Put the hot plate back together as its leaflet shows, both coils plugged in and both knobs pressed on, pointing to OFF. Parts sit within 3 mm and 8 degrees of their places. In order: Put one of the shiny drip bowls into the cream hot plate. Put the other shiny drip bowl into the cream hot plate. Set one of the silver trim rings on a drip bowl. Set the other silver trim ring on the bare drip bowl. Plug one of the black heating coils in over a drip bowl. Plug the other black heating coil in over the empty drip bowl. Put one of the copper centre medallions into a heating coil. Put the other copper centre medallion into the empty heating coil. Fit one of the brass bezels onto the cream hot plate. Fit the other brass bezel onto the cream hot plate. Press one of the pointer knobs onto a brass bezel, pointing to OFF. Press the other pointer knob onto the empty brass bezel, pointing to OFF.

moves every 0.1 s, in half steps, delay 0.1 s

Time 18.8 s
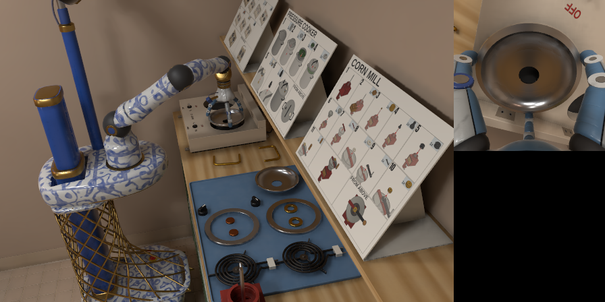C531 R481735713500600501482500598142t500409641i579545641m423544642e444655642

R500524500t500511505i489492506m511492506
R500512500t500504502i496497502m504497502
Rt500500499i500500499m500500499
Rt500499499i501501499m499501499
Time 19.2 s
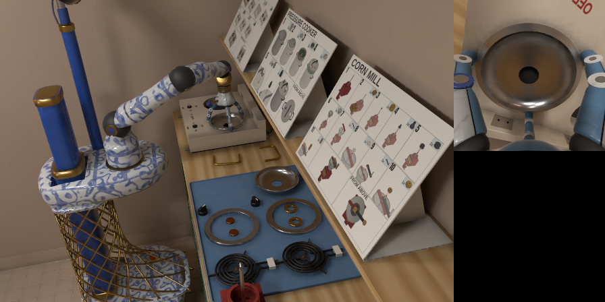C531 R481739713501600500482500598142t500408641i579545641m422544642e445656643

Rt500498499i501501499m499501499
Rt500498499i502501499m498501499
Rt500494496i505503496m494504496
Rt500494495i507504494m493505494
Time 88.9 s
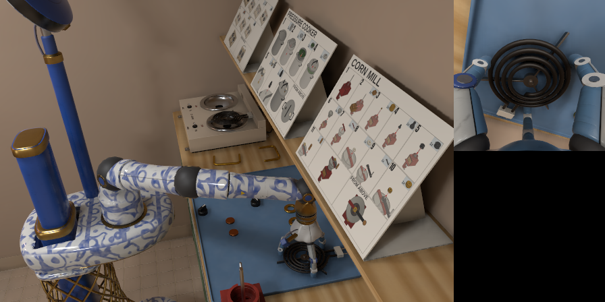C531 R539754505500600499482501598131t500429647i566537646m435532647e459683514

Ri422456476m578465476
hold
Ri423456477m578466476
R498498501
R498494501
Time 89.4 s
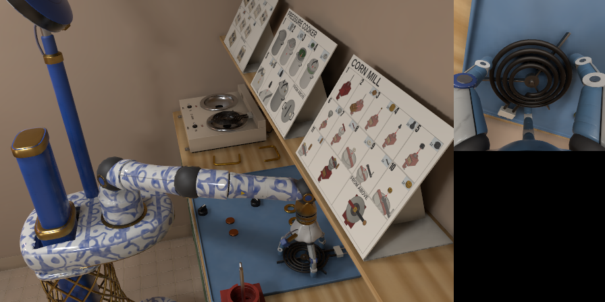C531 R539754505500600499483501598130t500430648i568537646m436534647e459683514

R500486500
R500480500t500555493i420458478m577464476
R494478499
R483478497
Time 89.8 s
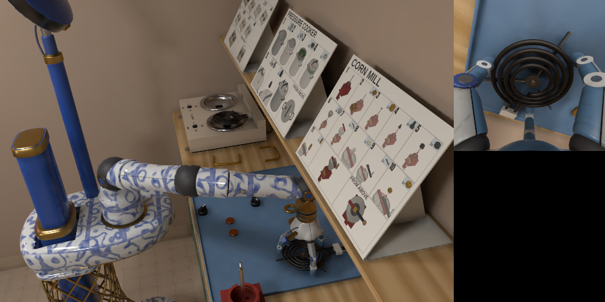C531 R539752505500600500482500598130t500432648i569537645m437536647e459683515

R468480493
R454482490
R447482490t500553493i418459478m577463475e448464456
R450478490
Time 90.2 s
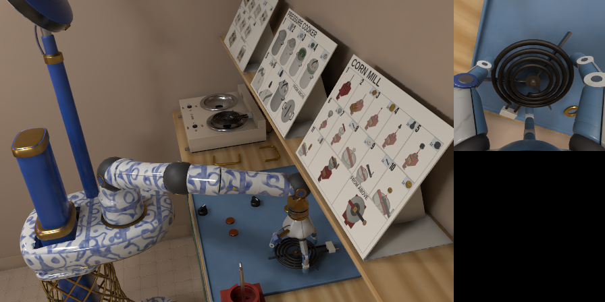C531 R532748504500600500482500598130t500432648i569538645m437537647e453676509

R461476493
R473478496t500552494
R486486500
hold
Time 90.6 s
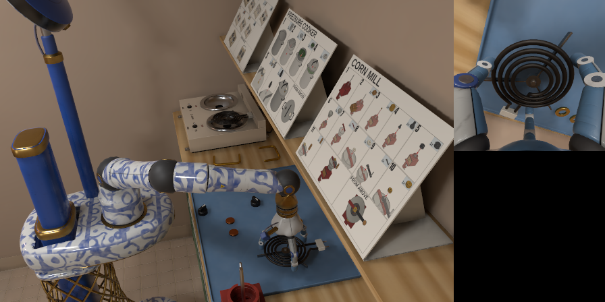C531 R525744503500600500482500598130t500432648i569538645m437537647e445670504

Rt501550494i417459478
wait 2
Rt501549494i416459477m578464475
B500504500
B500512500
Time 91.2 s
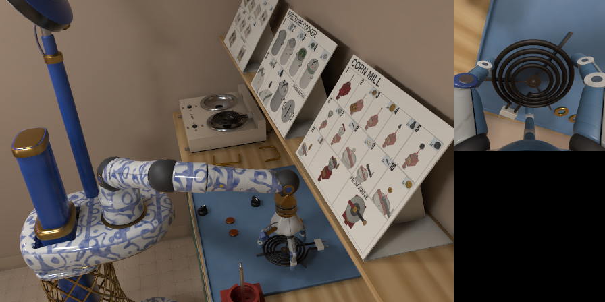C531 R524744503500600500482500598130t500433648i569539645m437537647e444669503

B500521500
R499496503t501548495 B500530500
B500537500
B500544500
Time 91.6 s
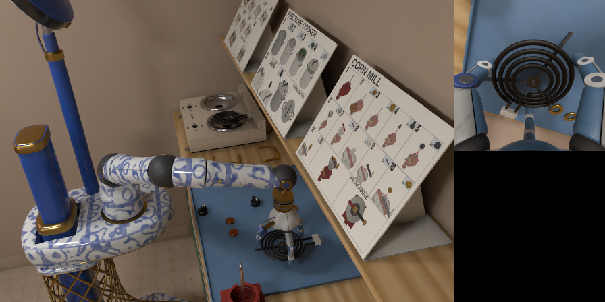C531 R523744510500600500482500598130t500433648i569539645m437537647e443670511

Rt501547495i415459476m578465475 B500550500
B500555500
B500559500
Rt501546495 B500561500
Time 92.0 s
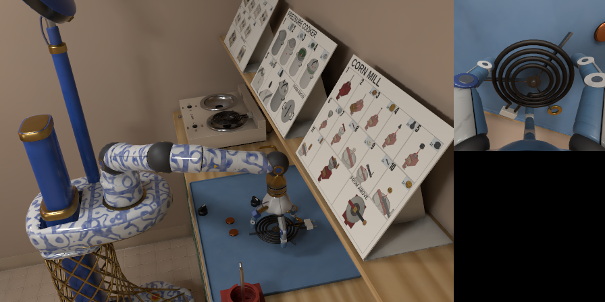C531 R520744530500600500482500598130t500433648i569539645m437537647e439670531

B500562500
Rt501546495i414459475 B500562500
Rt501545495m579466475 B500561500
Rt501545496 B500558500
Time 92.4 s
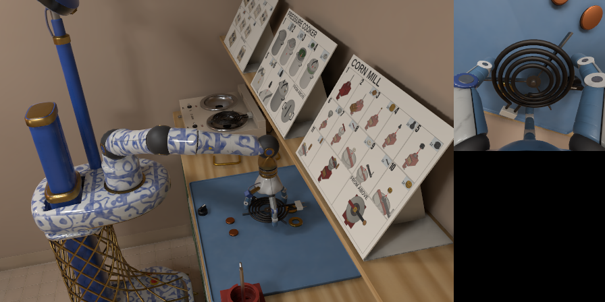C531 R515744555500600500482500598130t500433648i569539645m437537647e435670556

Rt501545496i413459475 B500554500
Rt501544496 B500548500
Rt501544496 B500542500
Rt501543496 B500536500
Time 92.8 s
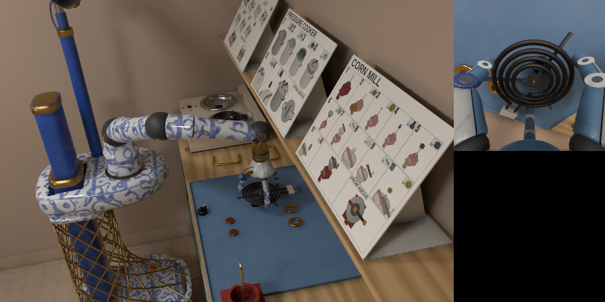C531 R511744578500600500482500598130t500433648i569540645m437537647e431670578

Rt501543496m579466475 B500528500
Rt501543496i412459474 B500520500
Rt502543496m579467475 B500510500
Rt502542497
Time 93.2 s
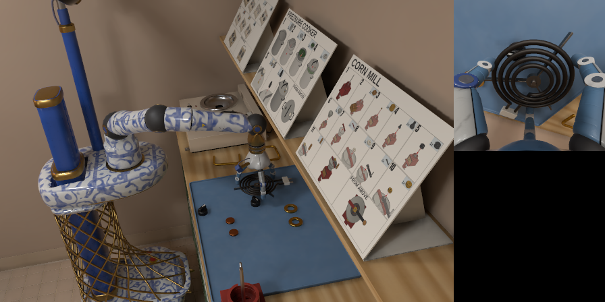C531 R509744590500600500482500598130t500433648i569540645m437537647e429670591

Rt502542497
Rt502542497m579467476
Rt502542497i411460474
Rt502541497
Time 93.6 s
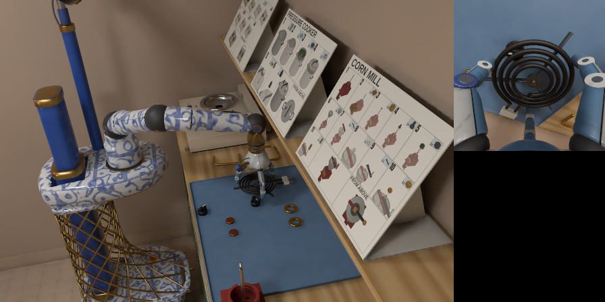C531 R509744590500600500482500598130t500433648i569540645m437538647e428670591

Rt502541497i411460473
Rt502541497m578467476
Rt502541497i411459473
Rt502541497
Rt502541497
R498498504t502541497
R492496520t502541497
R484492540t502541497
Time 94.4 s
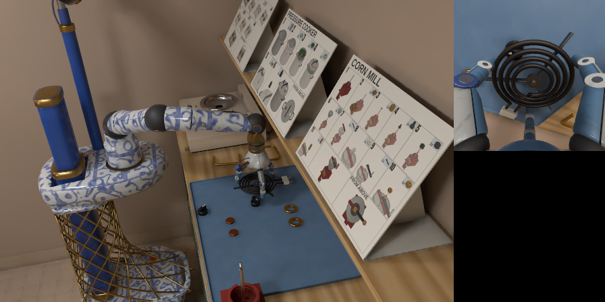C531 R508744591500600500482500598130t500433648i569540645m437537647e428669591

R473486567t502541497
R468484587t502541497
R465480599t502541497e486460515
R466478603t502541497e491464518
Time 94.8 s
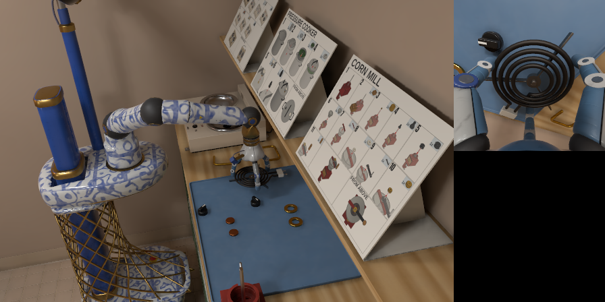C531 R503742606500600500482500598130t500433648i569540645m437537647e424660594

R467476605501498502500t502541497e495466525
R470476605t502541497e501466530
R471474607t502541497e504468534
R472474604t502541497e505470535
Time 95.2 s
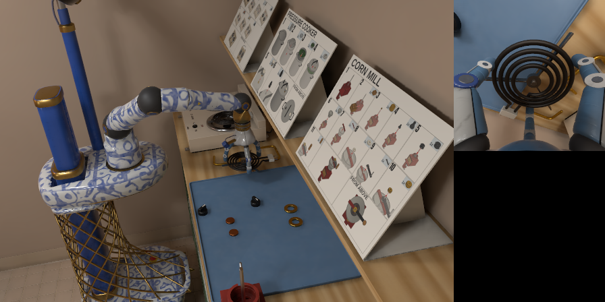C531 R497738625500600499482501598130t500433648i569540645m437537647e424655598

R470474605t502541497e506472537
R470474605t502541497e508474540
R470474605t502541497e509476542
R470476605501498502500t502541497e512480545
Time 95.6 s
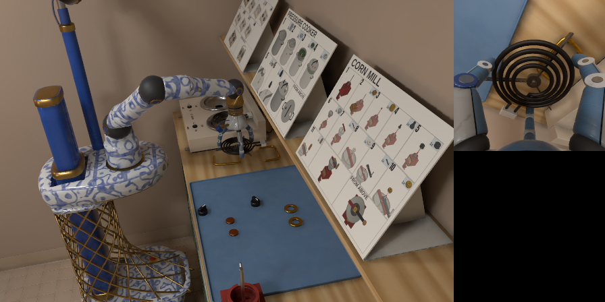C531 R491733647500600500482500598130t500433648i569540645m437537647e425648606

R469478603t502541497i411458473e514482546
R470480605t502541497e517484549
R470482605502498499500t502541497e516488552
R471484607t502541497e518492555
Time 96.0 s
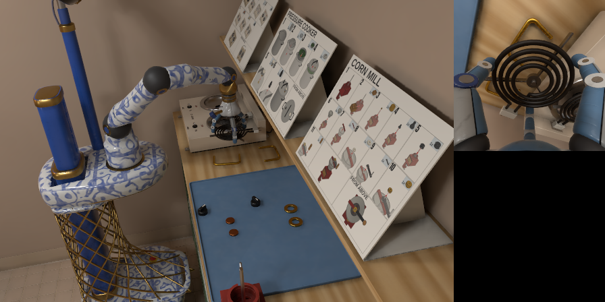C531 R485728669500600500481500598130t500433648i569540645m437537647e428644616

R471486607t502541497e522496557
R471488607t502541497
R473494606t502541497
R473496606501498502500t502541497
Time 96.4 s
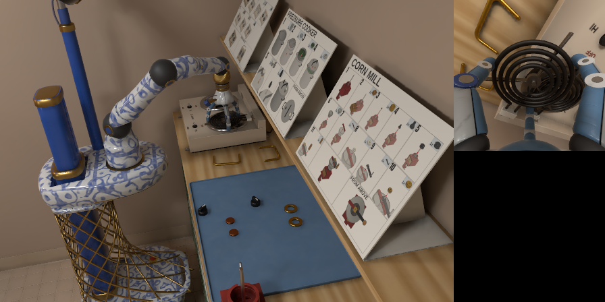C531 R480726691500600500480500598130t500433648i569540645m437537647e432643629

R474498607t502541497
R474500607t502541497e523518574
R474500607t502541497e522522575
R474500607t502541497e517524578
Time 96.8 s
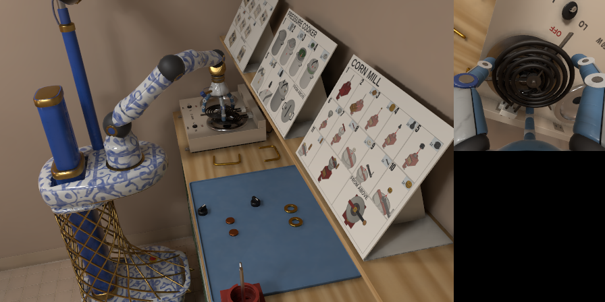C531 R474726714499600500480500598130t500433648i569540645m437537647e437645644

R474498607502498499500t502541497e513524583
R474498607t502541497e508526586
R475504606t502541497e505530589
R476510603t502541497e499534590
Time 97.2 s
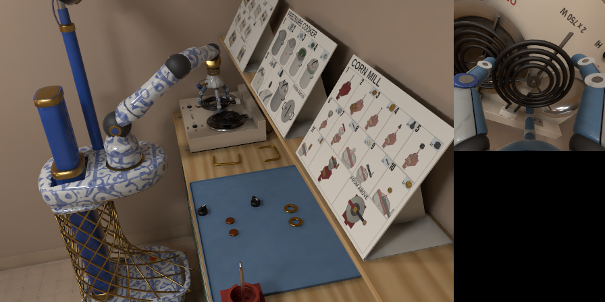C531 R469726736499600500479500598130t500433648i569540645m437537647e441651662

R475518599t502541497e495538588
R477522591t502541497e493542582
R483520572t502541497
R489516548t502541497
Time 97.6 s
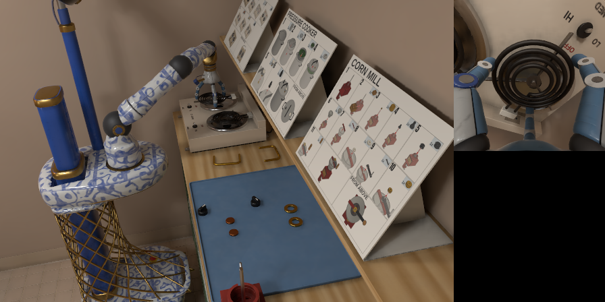C531 R464729757499600500479500598130t500433648i569540645m437537647e440659681

R494508523t502541497
Rt502541497
Rt502541497
Rt502541497
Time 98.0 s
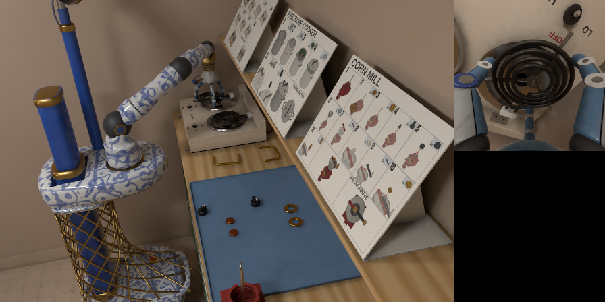C531 R463732764500600500479500598130t500433648i569540645m437537647e439663687

Rt502541497
Rt502541497
R502498499t502541497
R513504498497498499500t502541497
R525508498496498498500t502541497
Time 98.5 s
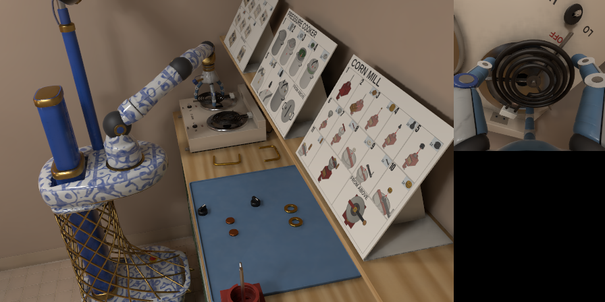C531 R463732764500600500479500598130t500433648i569540645m437537647e439663686

R530510499496500498500t502541497
R526506499t502541497
R520500501499500498500t502541497
R517498503t502541497
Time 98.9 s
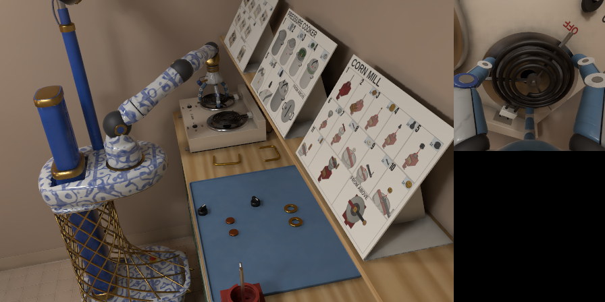C531 R468734763501600498478502598130t500433648i569540645m437537647e439666689

R516498502t502541497
R516498502t502541497m578468476
R514498503t502541497
R514498503t502541497
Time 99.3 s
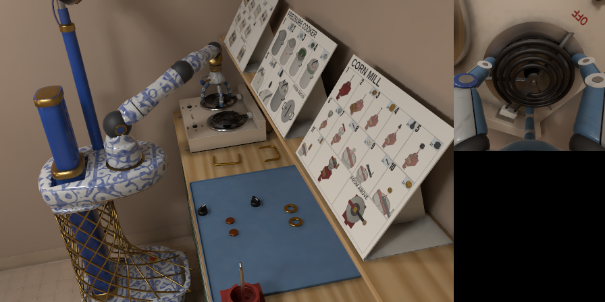C531 R472734764501600497478503598130t500433648i569540645m438537647e439668691

R514498503t502541497
R517498503t502541496i411457473
R519498504t502541497
R520498501t502541497m575470477
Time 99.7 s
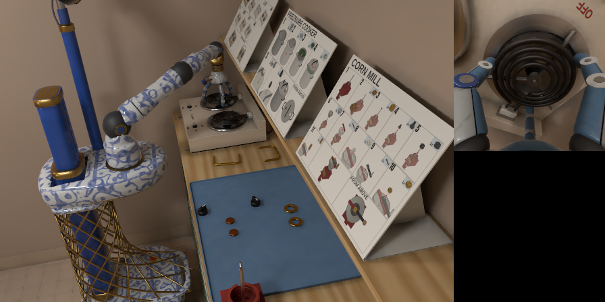C531 R474734765501600497478503597129t500434648i572542643m440536647e438670693

R517500500t502540497
Rt502540496
Rt502540496i405454478m569471477
Rt502540496
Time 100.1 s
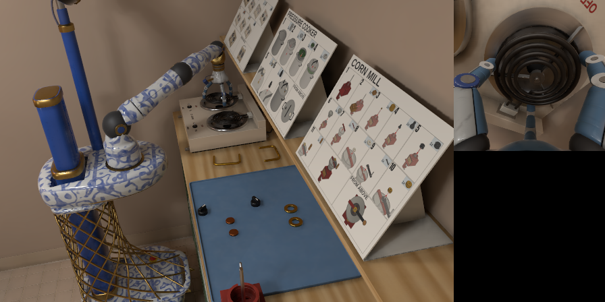C531 R475734765501600497477503597128t500436649i577543640m446536649e438671695

Rt502540496
R513500498t502540496i404454478m568471477
R516500499t502540496
R517500500t502540495m567471477
Rt502540495
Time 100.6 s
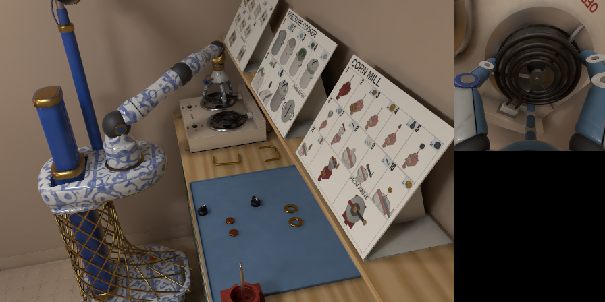C531 R475734765502600497477503597128t500436649i578543640m447536649e438672695

Rt502540496i404453478
Rt502540496
R516502499t502540496m567472478
R511502498t502541496
R505502497t502541495m566472478
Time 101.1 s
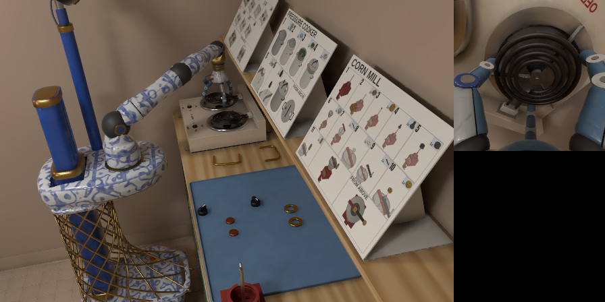C531 R475734765502600497477503597128t500436649i578543640m447536649e438672695

R499502496t502541495
R494500495t502541495
Rt502541495
Rt502541495
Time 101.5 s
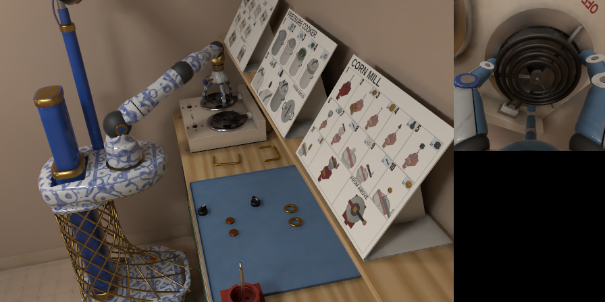C531 R475734765502600498477503597128t500437649i577543640m446537648e438670693

Rt502541495
Rt502541495
Rt502541495
Rt502541495
R499500498t501531498i421458493m552473490
Rt501511501i465483509m519492501
R501500497t500499500i501500500m500501500
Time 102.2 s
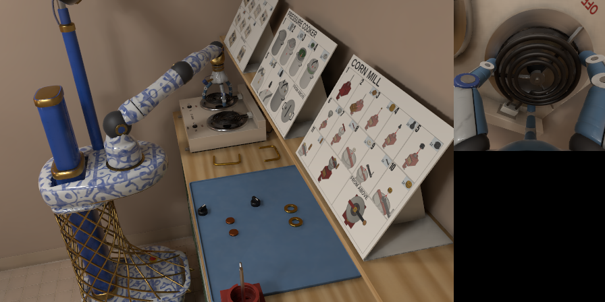C531 R475734765502600498477503597128t500437649i577543640m445536648e438670693

Ri502502499m501502500
Rt500500501i502502499m501502501
Rt500499500i501501500m500501501
Rt500492500i502501501m496502501
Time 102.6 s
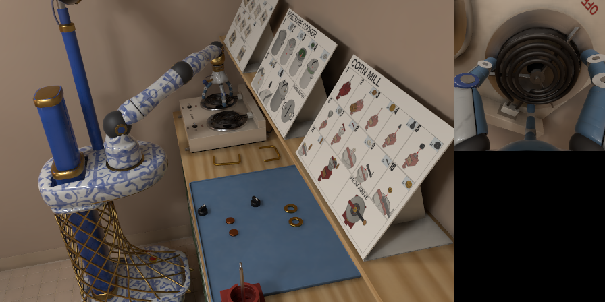C531 R475734764502600498478503597135t500434649i580545639m442538648e438670693

Rt500487499i496499505m489503499
Rt500488498i493497506m486503498
Rt500492498i491496505m491501498
Ri491496505m497500499
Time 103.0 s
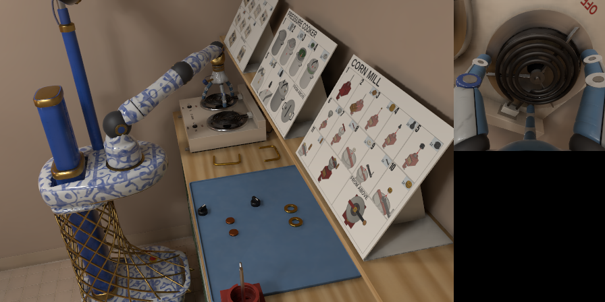C531 R475734764501600498478503598142t500422648i580545642m432542648e438670693

R494500499i490495505m500499500
R491500497i489495506
Ri489495505
R499502498i490495504
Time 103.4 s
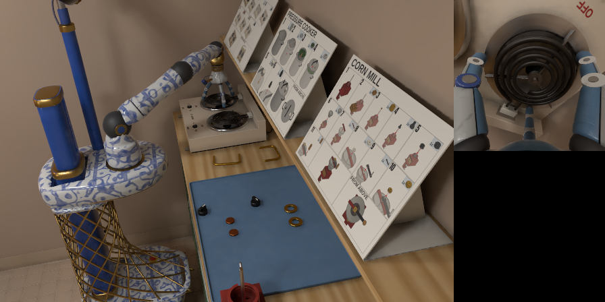C531 R473734764501600498478503597142t500418647i574543645m429541647e438669692

R502502499
hold
Ri492496504
R498502501502502499500
R493502500503504498500
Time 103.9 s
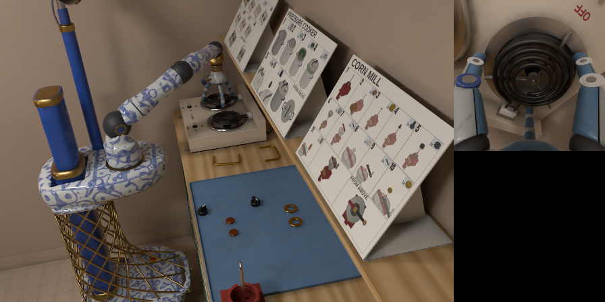C531 R473734764501600498478502597142t500418647i572542646m429541647e438669692

R491502501505506497500i492496503
R491500501
R494500502501504497500i495498501
Ri497499500
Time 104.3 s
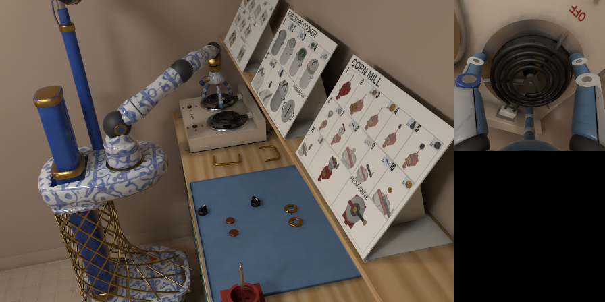C531 R471734765502600500481500598142t500418647i567538649m428541647e439666690

Ri499500500m501500500
Rt500502500i501502499
Rt500508500i503503499
Rt500512499i504503498
Rt500511499i503502499
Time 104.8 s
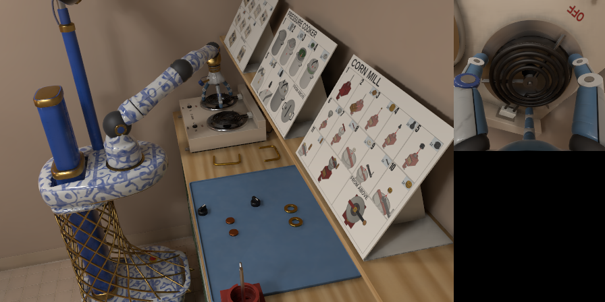C531 R471734765503600500482501598142t500422647i568539648m428541647e439666690

Rt500504500i501500499m502499500
Rt500516504i471483506m531482507
Rt500538502i441466499m561465500
Rt500556493i422456482m580455483
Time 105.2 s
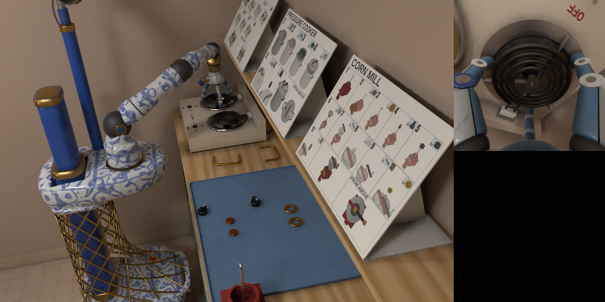C531 R471734765503600500482501598135t500431647i568539648m431540647e438666690

Rt500556492
Ri422459481m578460482
R499502498503500501500i421459481m578461482
Rm578462482
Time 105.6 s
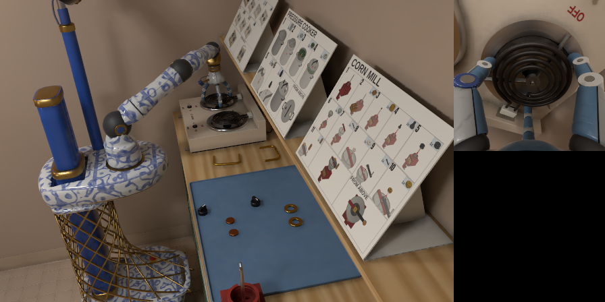C531 R471734765503600499482501598130t500433649i567536648m433535648e438666690

R498502501m579462482
hold
R504502502
R509502503
